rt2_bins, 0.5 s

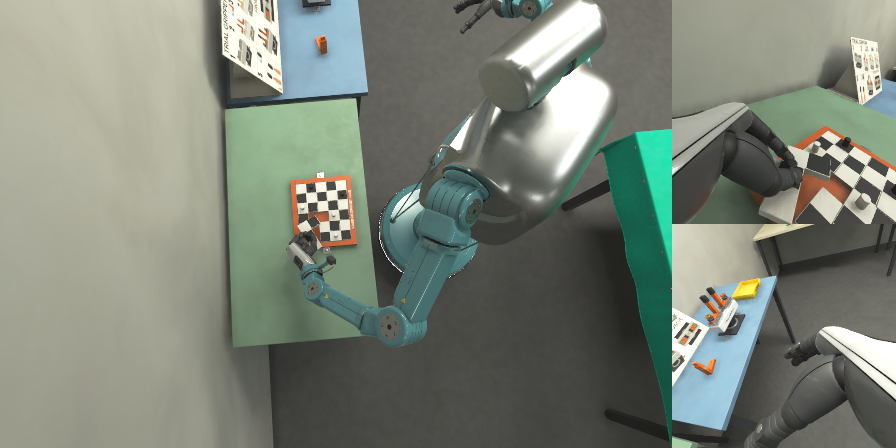R 319 -371 247, 51 63 -59, 54 -77 -35, 96, tips 15 -12 123, 21 106 124, 4 106 125. L 331 426 79, 20 -73 -65, -97 -26 0, 3, tips 15 -33 124, 16 -57 126, 6 -44 66. Base. Camera 97 578 1399, 14 -17 -98, -82 -58 -1

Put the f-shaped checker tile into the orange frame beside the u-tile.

0 128 128 128 128 128 128 0 128 128 128 128 128 128 128 128 128 137 106 128 128 128 55 254 128 128 128 128 128 128 128 128 128 128 128 128
